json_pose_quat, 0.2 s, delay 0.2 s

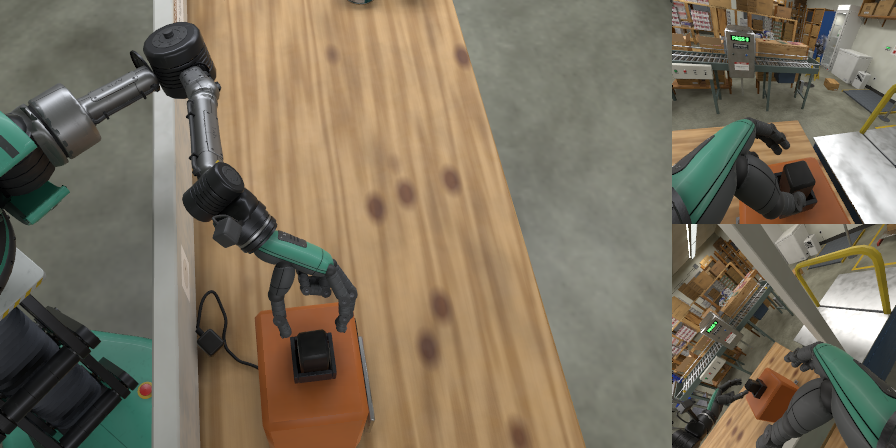R 418 -52 506, 6 94 -33, 95 -16 -27, 96, tips 15 -12 123, 21 106 124, 4 106 125, -13 107 122, -28 104 102. L 546 296 330, 53 -47 -71, -69 -72 -4, 59, tips 16 -8 124, 24 -82 126, 7 -82 126, -10 -41 60, -22 -40 54. Camera 740 55 1175, -28 39 -88, 79 61 3
{"right": {"position": [0.418, -0.052, 0.506], "rotation": [0.452, -0.670, -0.466, -0.361], "gripper": 0.096, "thumb": [0.015, -0.012, 0.123], "index": [0.021, 0.106, 0.124], "middle": [0.004, 0.106, 0.125], "ring": [-0.013, 0.107, 0.122], "little": [-0.028, 0.104, 0.102]}, "left": {"position": [0.546, 0.296, 0.330], "rotation": [0.126, 0.855, -0.349, 0.361], "gripper": 0.059, "thumb": [0.016, -0.008, 0.124], "index": [0.024, -0.082, 0.126], "middle": [0.007, -0.082, 0.126], "ring": [-0.010, -0.041, 0.060], "little": [-0.022, -0.040, 0.054]}}

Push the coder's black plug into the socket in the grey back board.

{"right": {"position": [0.418, -0.051, 0.506]}, "left": {"position": [0.512, 0.317, 0.335], "rotation": [0.172, 0.794, -0.369, 0.452], "gripper": 0.096, "thumb": [0.015, 0.013, 0.123], "index": [0.024, -0.102, 0.126], "middle": [0.006, -0.107, 0.125], "ring": [-0.010, -0.041, 0.063], "little": [-0.021, -0.039, 0.060]}}
